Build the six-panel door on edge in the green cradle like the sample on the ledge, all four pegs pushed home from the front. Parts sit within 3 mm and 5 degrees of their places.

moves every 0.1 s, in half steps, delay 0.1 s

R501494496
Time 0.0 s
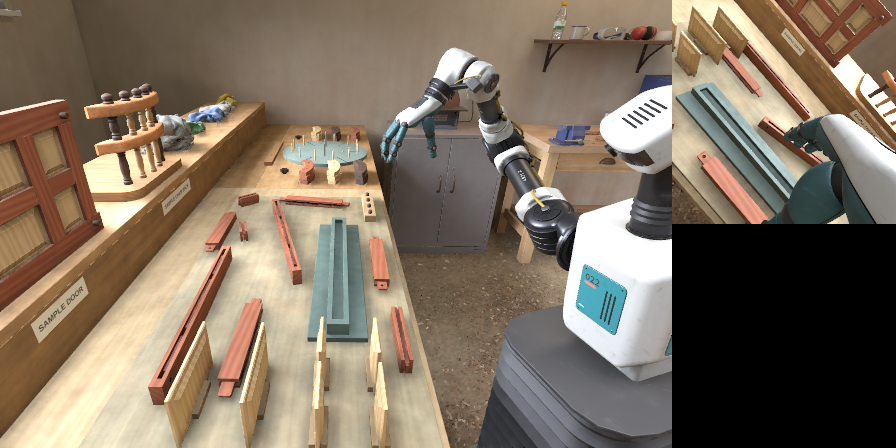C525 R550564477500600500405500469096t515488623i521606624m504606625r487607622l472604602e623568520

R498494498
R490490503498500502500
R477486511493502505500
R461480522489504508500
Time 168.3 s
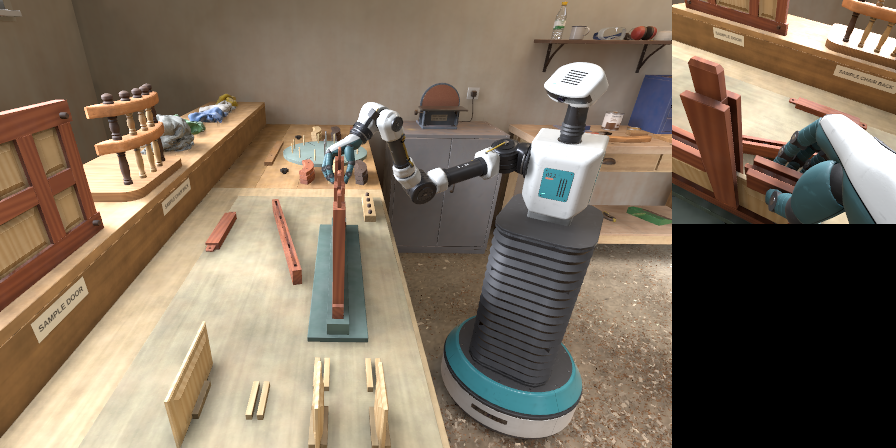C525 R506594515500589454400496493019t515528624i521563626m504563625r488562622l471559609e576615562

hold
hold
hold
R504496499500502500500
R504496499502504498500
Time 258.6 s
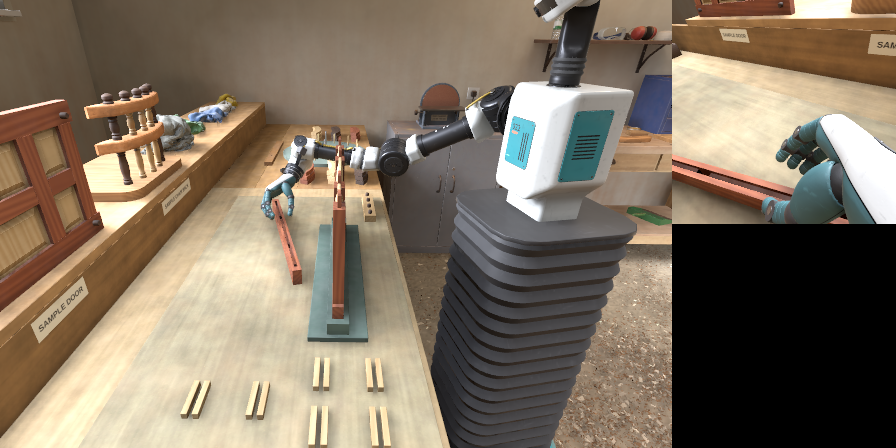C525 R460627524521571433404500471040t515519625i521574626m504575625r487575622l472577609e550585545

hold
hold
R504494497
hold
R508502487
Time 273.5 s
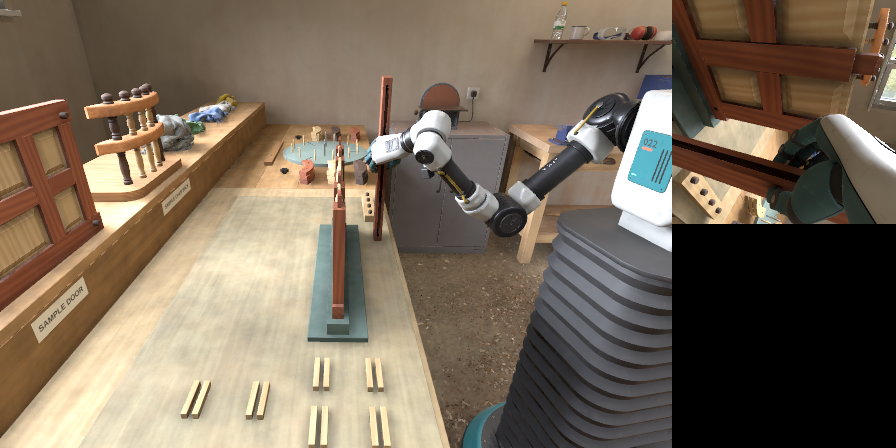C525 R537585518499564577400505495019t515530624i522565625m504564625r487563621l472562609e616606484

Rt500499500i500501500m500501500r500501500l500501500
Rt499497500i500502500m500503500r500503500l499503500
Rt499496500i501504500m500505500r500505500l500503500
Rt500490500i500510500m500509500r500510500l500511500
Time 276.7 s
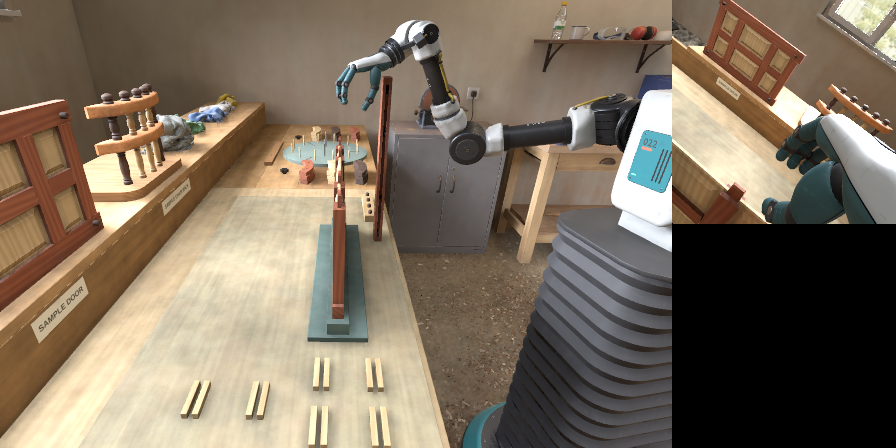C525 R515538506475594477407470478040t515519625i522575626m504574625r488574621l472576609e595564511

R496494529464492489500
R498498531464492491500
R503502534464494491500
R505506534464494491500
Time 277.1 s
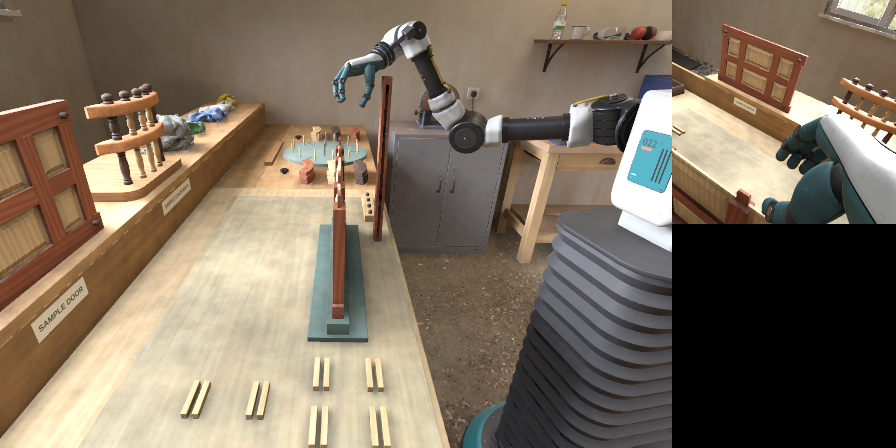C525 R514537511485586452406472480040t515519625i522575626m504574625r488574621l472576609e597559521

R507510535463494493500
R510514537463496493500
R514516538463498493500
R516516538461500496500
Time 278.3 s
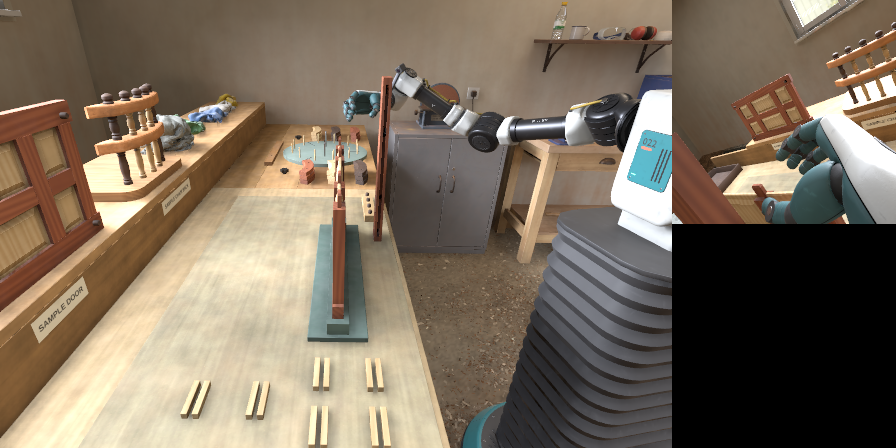C525 R524550535490523403403477505040t515519625i522575626m504574625r488574621l472576609e625566551

R545554516463500485500
R548568507469498482500
R547586501475494481500
R540596494483490482500
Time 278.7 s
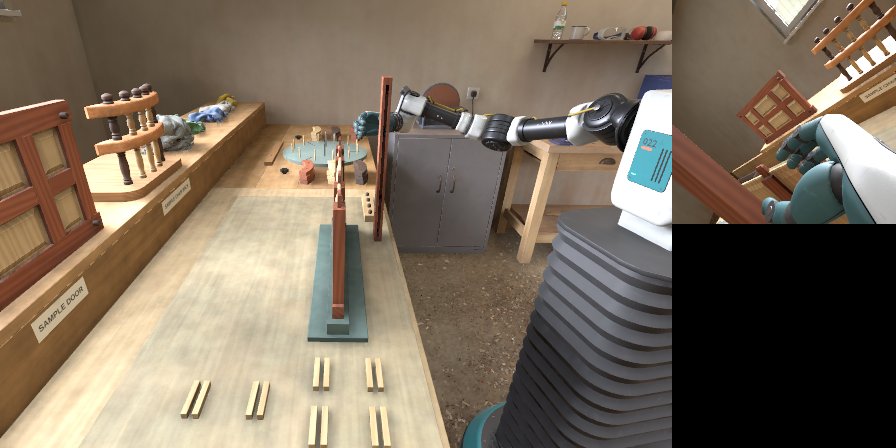C525 R531562538491503400401488508040t515519625i522575626m504574625r488574621l472576609e635567557

R529600490493488483500
R518586485500488488500
R510566486503490491500
R507536491503492495500
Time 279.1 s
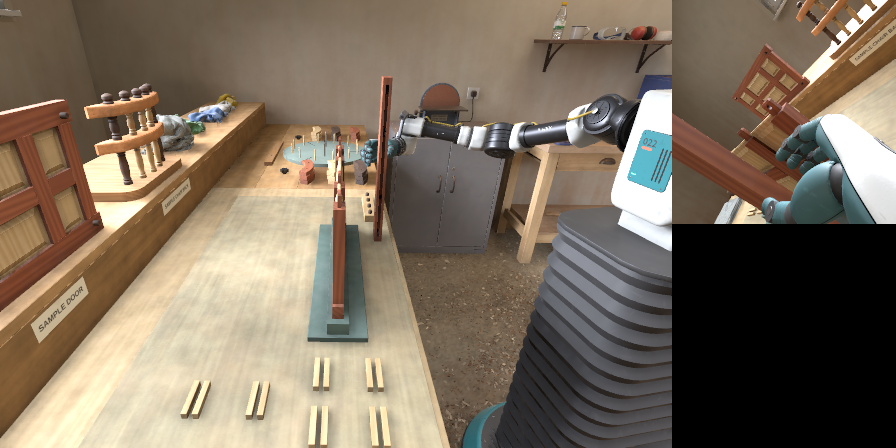C525 R537583536499499400400499501040t515519625i522575626m504574625r488574621l472576609e636575554

R505512495
hold
hold
hold
R502492471500502500500
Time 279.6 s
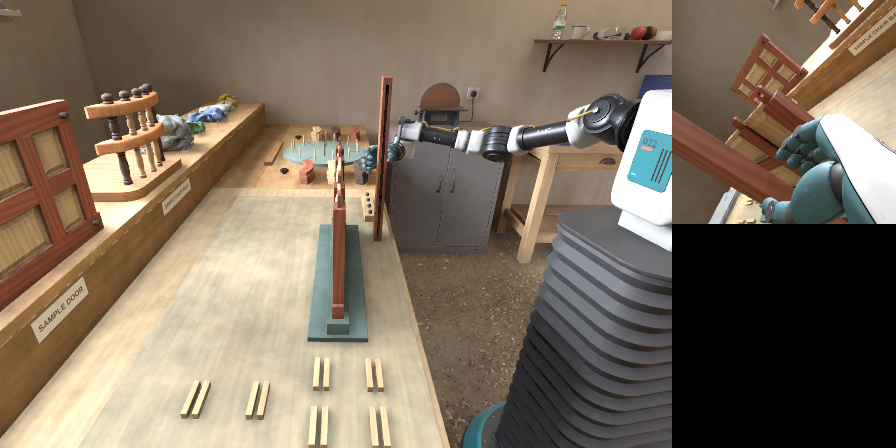C525 R537585536501500400400500499040t515519625i522575626m504574625r488574621l472576609e635576553

R504492445t500504500i499496500m500496500r500497500l500497500
R507494436t500507499i499496499m500499500
R504494447t500503500i500496500m500497501
R503496467t501507499i500496499m500499500
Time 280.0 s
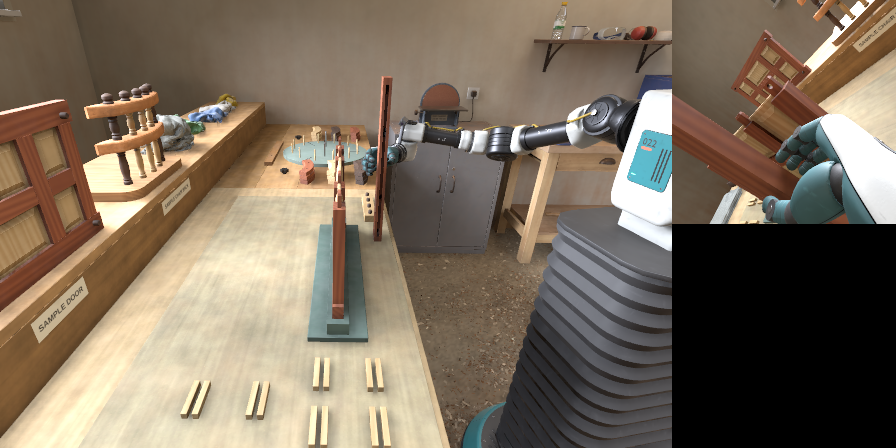C525 R538584527501500400400500499033t515523624i521571625m504572625r488572621l472574609e640576556

Rt500499500i500501500m499500500
R502498498i500501500m500499500
Rt500503500i500495500m500494500r500495500l500493500
Rt500510500i500489500m500488500r500489500l500487500
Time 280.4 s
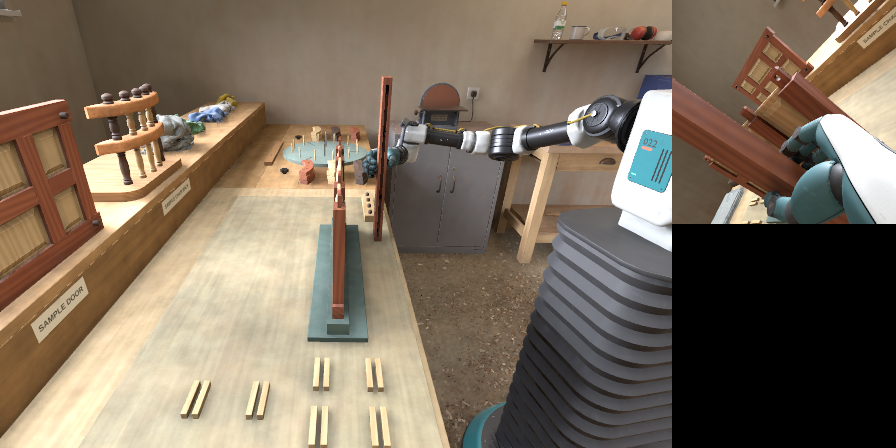C525 R538584524500500400400500500032t515525624i521571625m504572625r488572621l472574609e640576556

Ri500488500m500488500r500488500
Rt500499500i500501500m500501500r500495500l501497500
Rt501508497i500500499m500502499
Rt502518494i500498498m500501498r500501500
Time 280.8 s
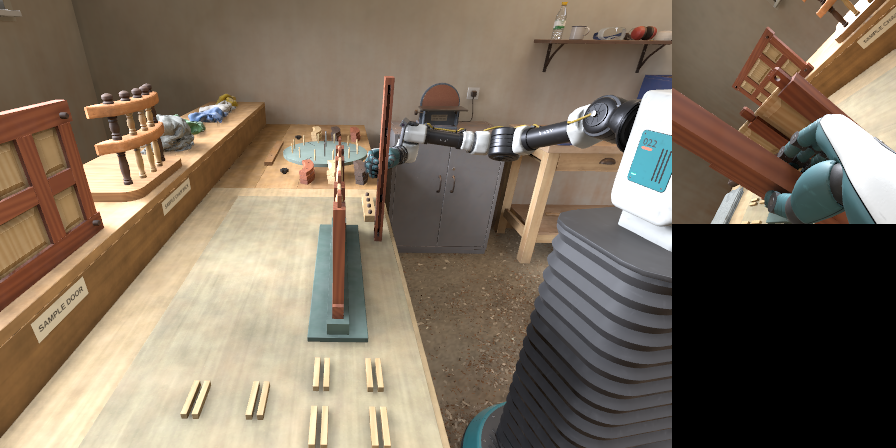C525 R538584524500500400400500500021t515527625i521563626m504563626r488562622l472562609e640576556

Rt502518494i500493497m500497498r500497499
R502492498499500506500t501518495i499490497m501494498r500495498l500499500
R502486498500500512500t501516495i499489497
R502478498
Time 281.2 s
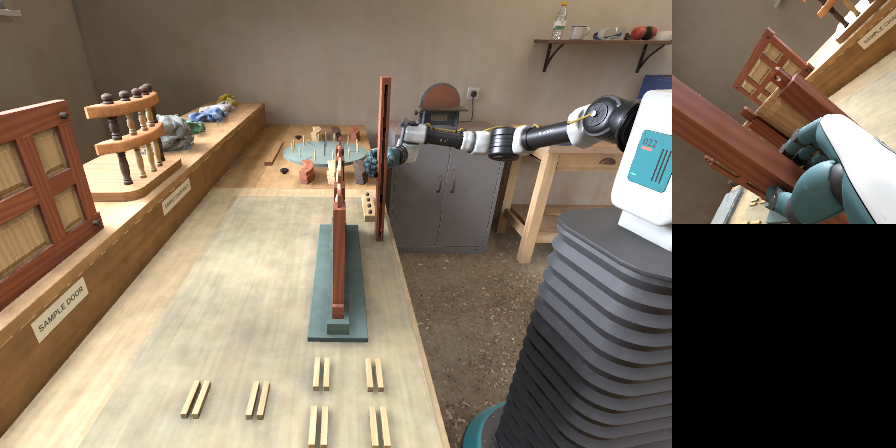C525 R537584524500500400400497500019t516531623i521565625m504565625r487564622l473564609e640577555

R504472497r501497499
R504478497
hold
hold
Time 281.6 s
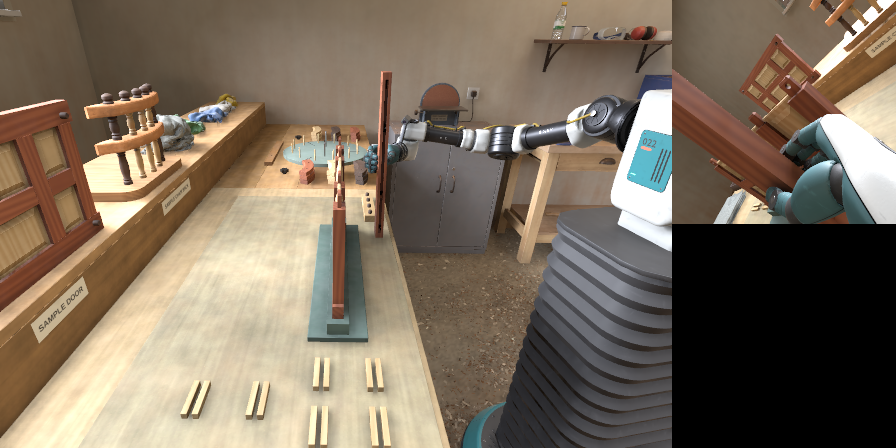C525 R537581524501500400400495499019t516530624i520565625m504564625r488563621l473564609e640575556

hold
R504490489508496501500
R509484480518490501500
R513478476529484502500
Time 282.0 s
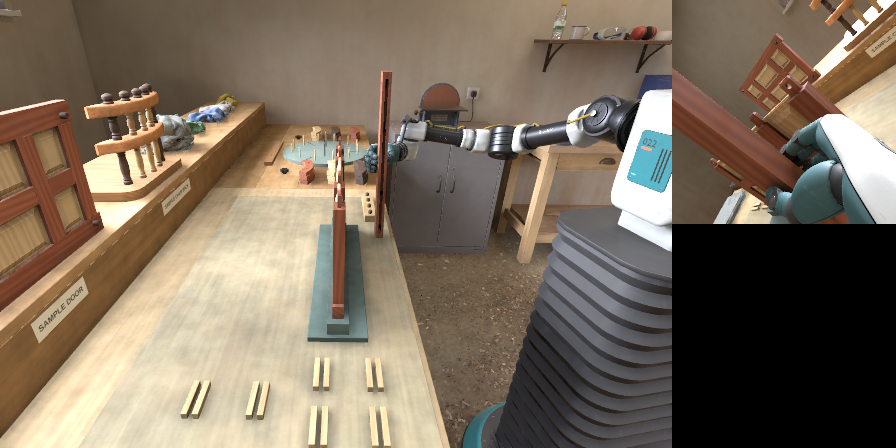C525 R538580523502503400400495497019t516530624i520564625m504564625r488563621l473564609e639574556

R512478474533482503500
R512478474535484503500
R512478474537484503500
R513476476537486503500
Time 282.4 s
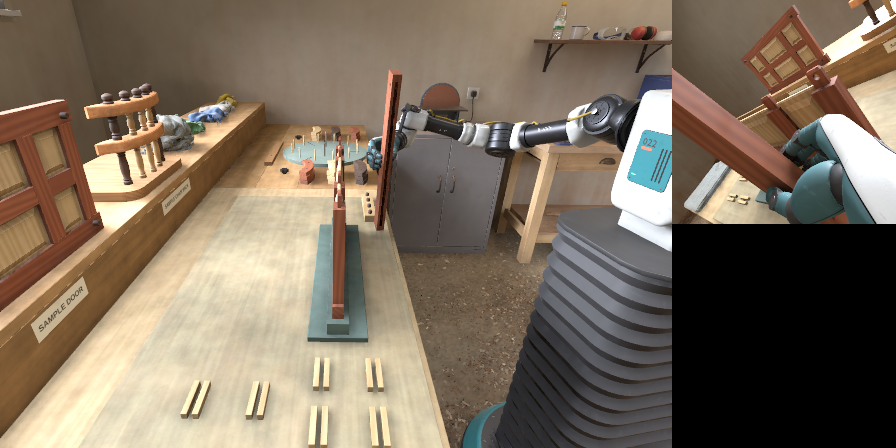C525 R540578519513523404401495486019t516530624i520564625m504564625r488563621l473564609e637573556

R510476474537486503500
R510474474537488503500
R510474474537490505500
R510474474537490505500
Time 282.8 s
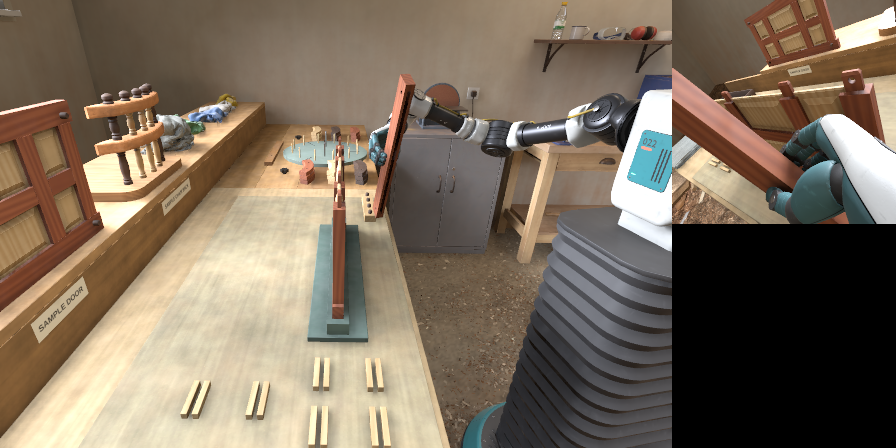C525 R542575515521548415403498475019t516530624i520564625m504564625r488563621l473564609e634572555

R510472474537492507500
R508470473538494509500
R508470473538494509500
R508470471536496511500
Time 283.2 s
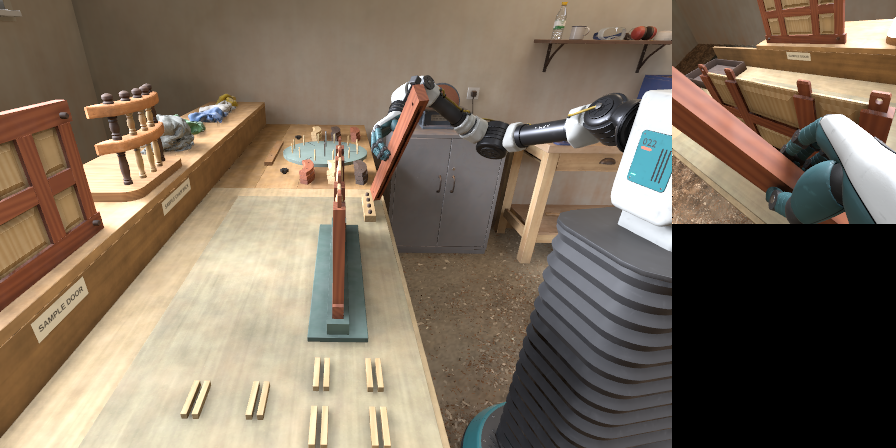C525 R543571510523570432405502470019t516530624i520564625m504564625r488563621l473564609e629572551

R507468469536496513500
R505466469537498515500
R503464465535498517500
R500462462534498521500
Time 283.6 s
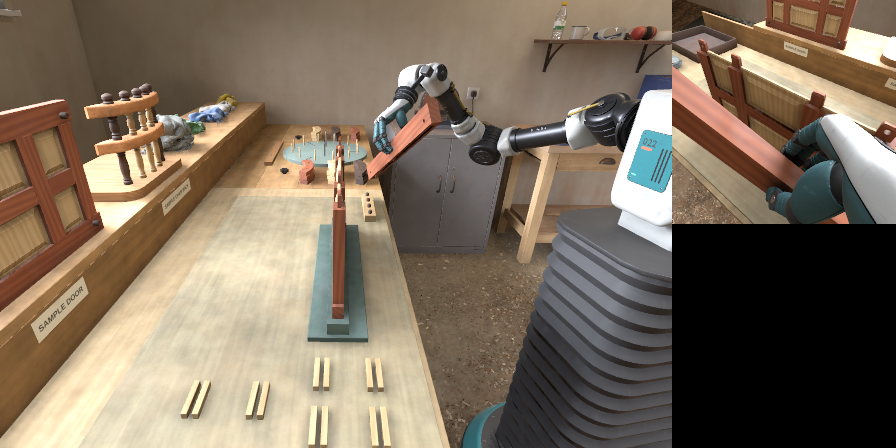C525 R544566505518586453405502468019t516530624i520564625m504564625r488563621l473564609e621575544

R498462460530496524500
R494462458526494526500t499517495m499496499
R490462459525490529500
R484464458521486529500
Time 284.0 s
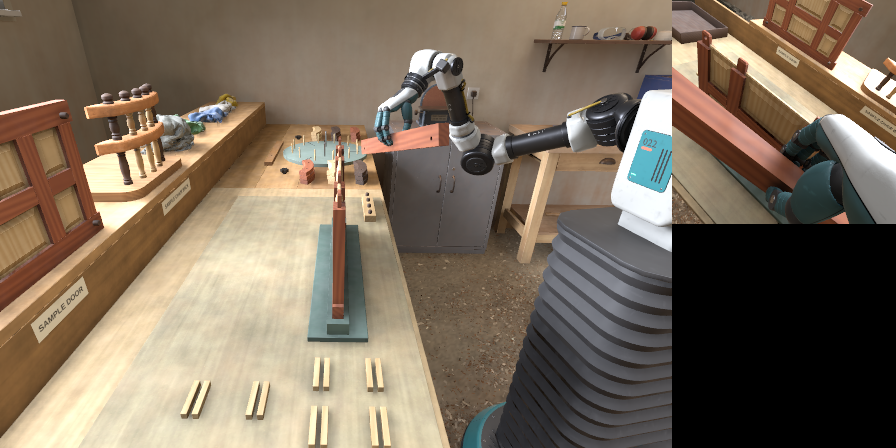C525 R543560499503596473406493465019t516530624i520565625m504564625r488563621l473564609e611579531

R478468461518482528500
R474472463514478528500
R470474464512476528500
R464474459510476527500
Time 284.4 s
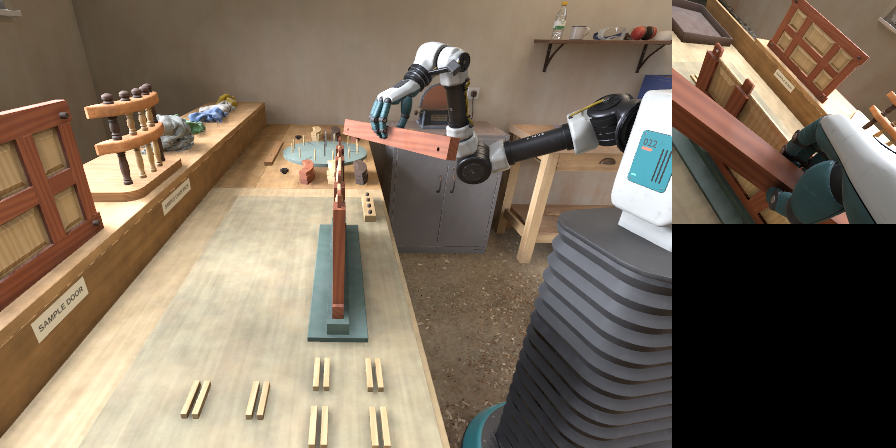C525 R537554491486598485414480452019t515530624i520564625m503564625r488563621l473564609e603580517

R454472448507482521500
R444472436501498508500
R441476430495514493500
R447480441495526482500
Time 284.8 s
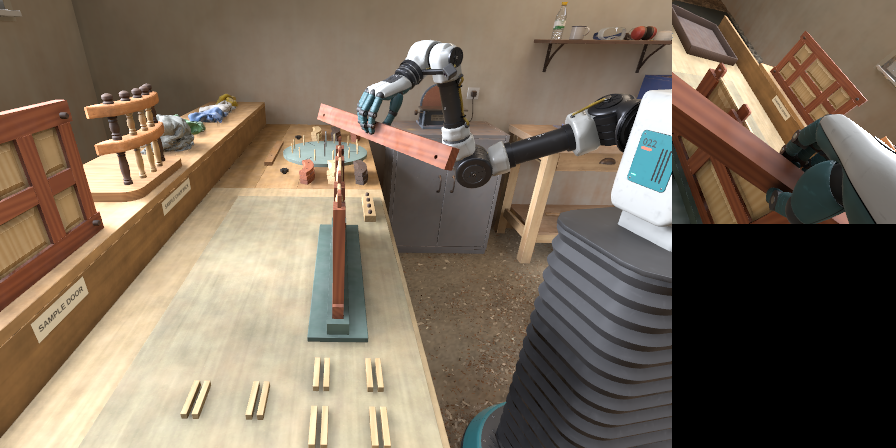C525 R527550482474596487423472442019t515530624i520564625m503564625r488563621l473564609e597578501

R454486460499532480500
R458488478501536482500
R462490488503536481500
R464492491506536483500
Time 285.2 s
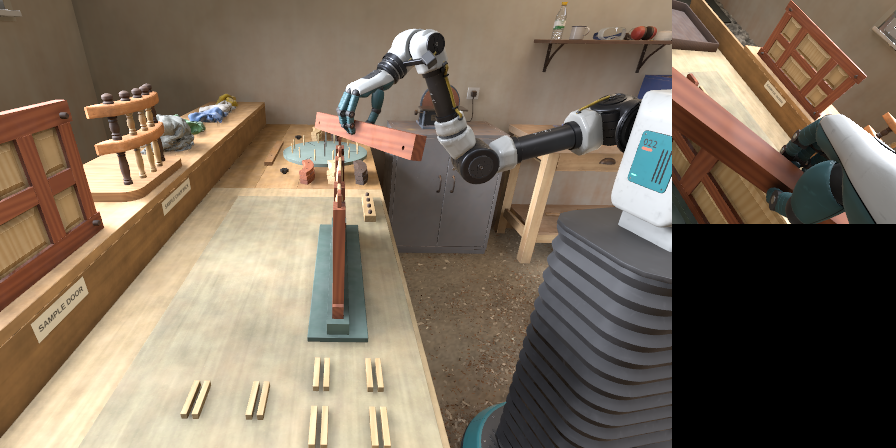C525 R515548472486599490409483462019t515530624i520564625m503564625r488563621l473564609e591565480

R467496493508536485500
R473504492508536487500t501517494i501490497r500498500
R477512493508532489500
R485524496505522491500
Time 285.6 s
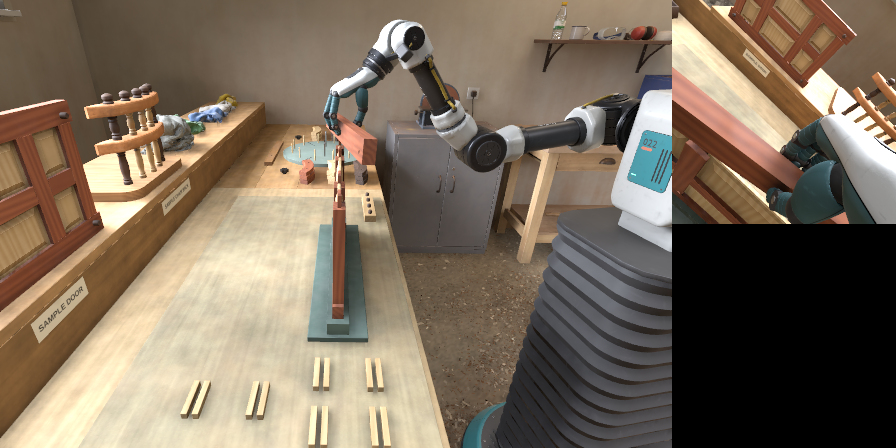C525 R509548471495600497402494482019t515530624i521564625m503564625r488563621l473564609e590557474

R494528499
R502518502500504500500i499491497r500496499
hold
hold
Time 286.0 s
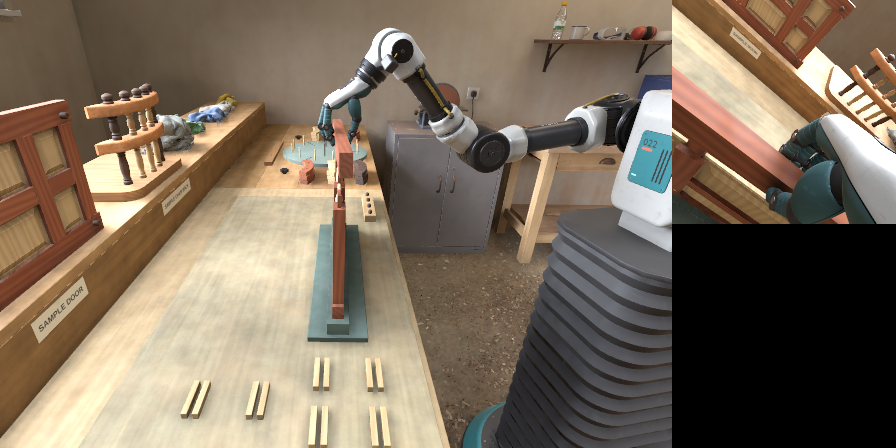C525 R507554471499600499400499492019t515530624i522564625m503564625r488563622l473564609e591558472

R503494495
hold
R501500496506500499500
R501512496512500500500
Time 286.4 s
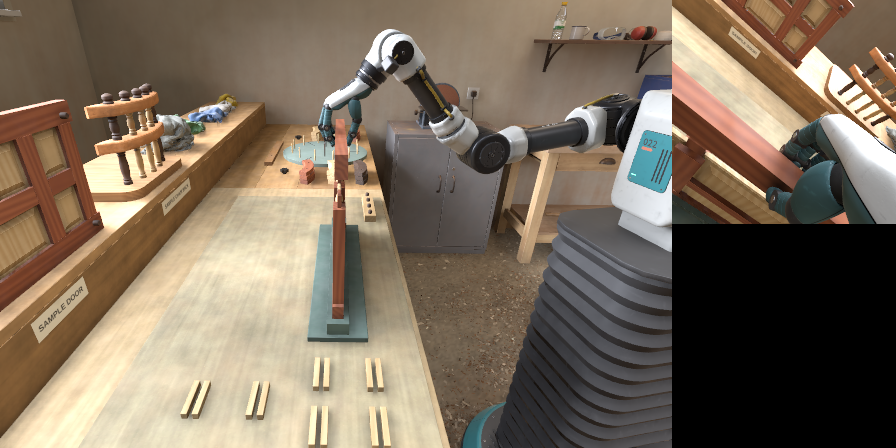C525 R507554471498600500400498492019t516530624i521564625m503564625r488563622l473564609e591558471

R503516493512500502500
hold
hold
hold
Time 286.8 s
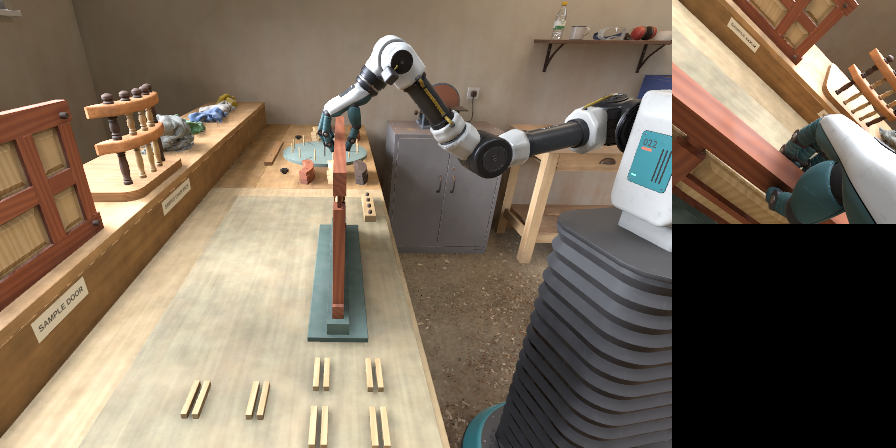C525 R507557470498600506400498492019t516530624i521564625m503564625r488563622l473564609e592560469

hold
hold
R504494497502500500500t499517495i500490497m501495498
R504494499504500499500
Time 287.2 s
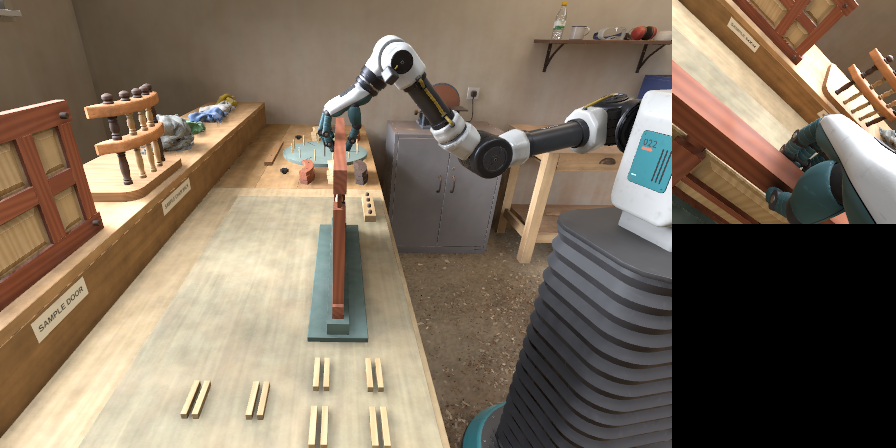C525 R507557471498600506400498492019t516530624i521564625m503564625r488563622l473564609e592560469

R504496499504502499500
R504500499504502499500
R504504497
R504508497
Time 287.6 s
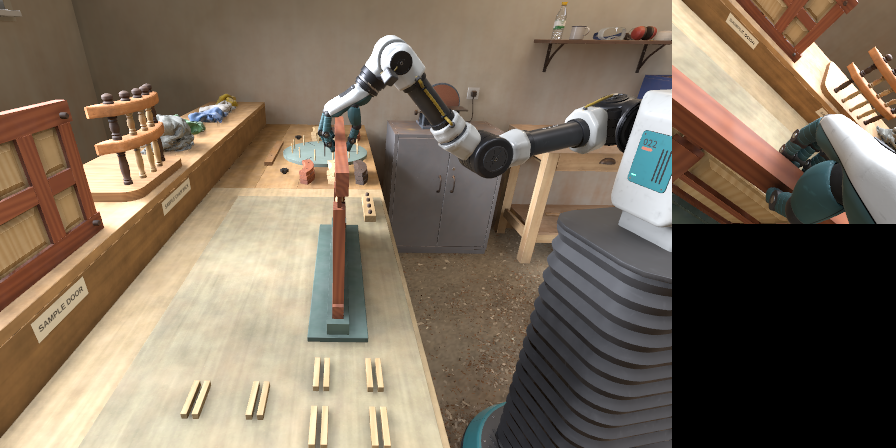C525 R507558471499600509400499493019t515530624i521564625m504564625r488563622l473564609e592560469

R504506499
R504508499
R502512498
R502516498
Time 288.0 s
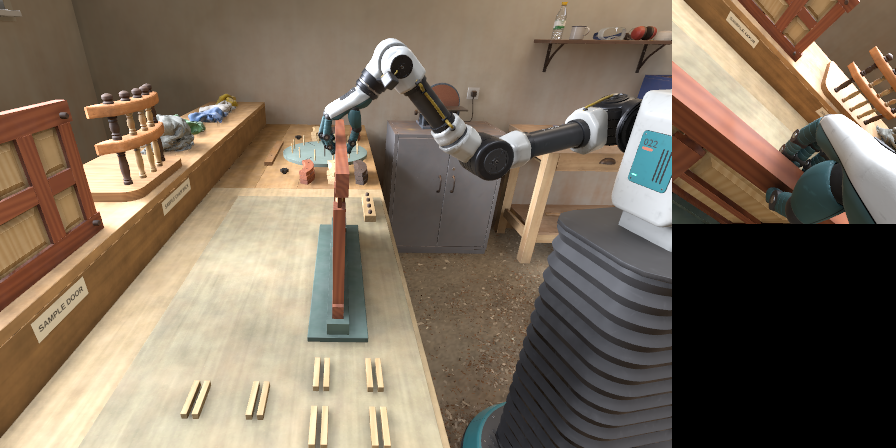C525 R507559471498600509400499493019t515530624i521564625m504564625r488563622l473564609e592561469

R502494498
hold
hold
hold
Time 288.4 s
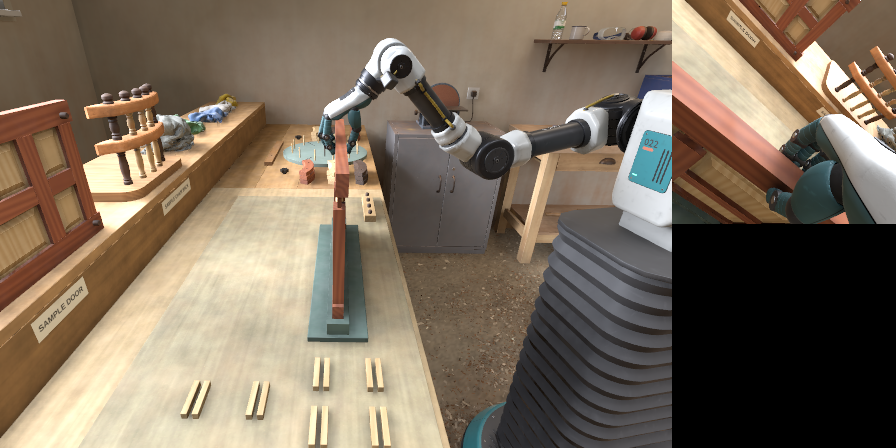C525 R507559471499600509400499493019t515530624i522564625m504564625r488563622l473564609e592561469

hold
hold
hold
R502488498500502498500
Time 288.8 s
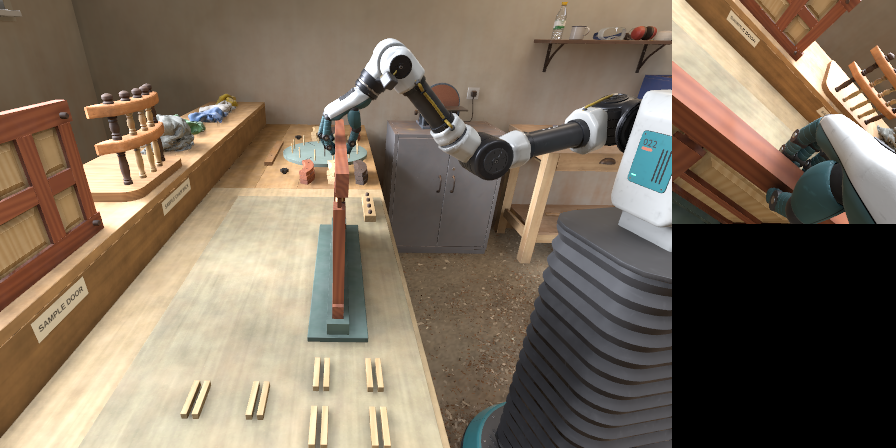C525 R507559471499600509400499493019t515530624i522564625m504564625r488563622l473564609e592561469

R502484498499504496500
R504484497
hold
hold
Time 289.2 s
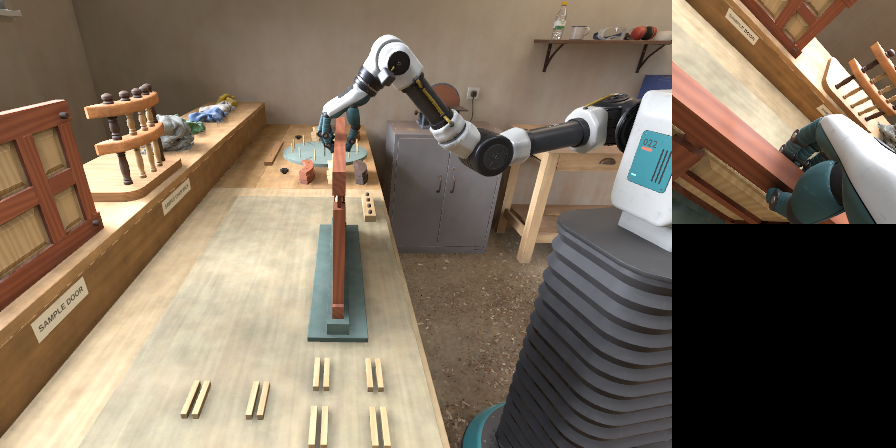C525 R507558471501600508400501494019t515530624i522564625m504564625r488563622l473564609e591559468

hold
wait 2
R502498498t501518494m500496498r500496499
R502502498
R504506499
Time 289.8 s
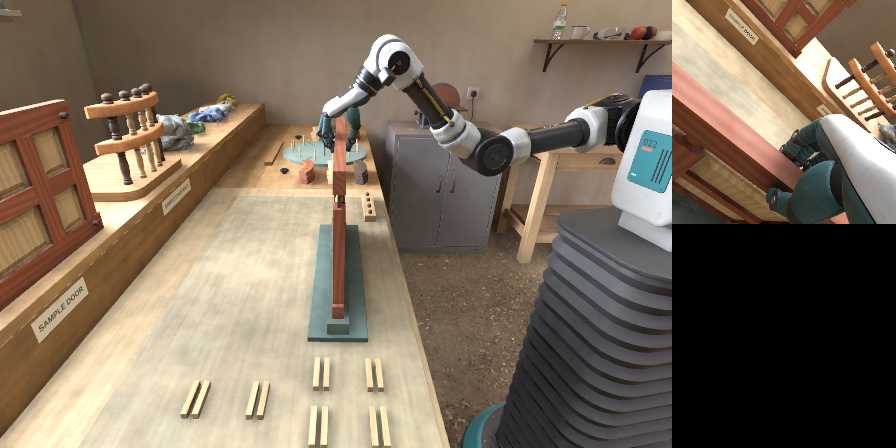C525 R507558471501600508400501494019t515530624i522564625m504564625r487563622l473564609e591559468

R504506499
R504506499
R504510497
R504514497
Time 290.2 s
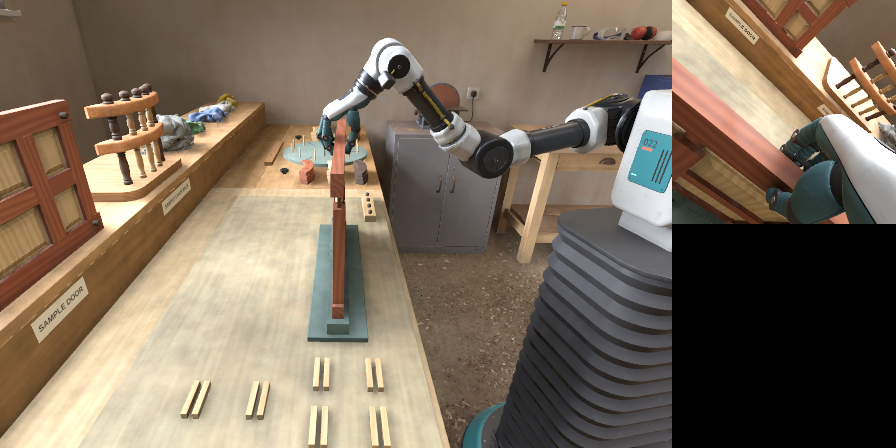C525 R507559471500600508400501494019t515530624i522564625m504564625r487562622l473564609e592560469

R502496498500500500500
hold
hold
hold
